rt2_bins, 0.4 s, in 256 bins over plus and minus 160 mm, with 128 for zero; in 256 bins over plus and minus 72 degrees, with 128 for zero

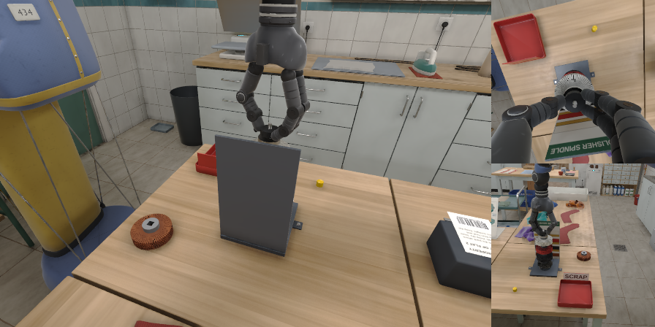R 897 -262 251, -1 -1 -100, 93 -37 0, 25, tips 0 -24 175, 15 23 177, -15 25 178. Camera 951 -727 460, -18 82 -54, 98 22 1

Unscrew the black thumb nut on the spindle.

0 128 126 128 129 128 195 239 128 134 124 128 123 126 128 123 126
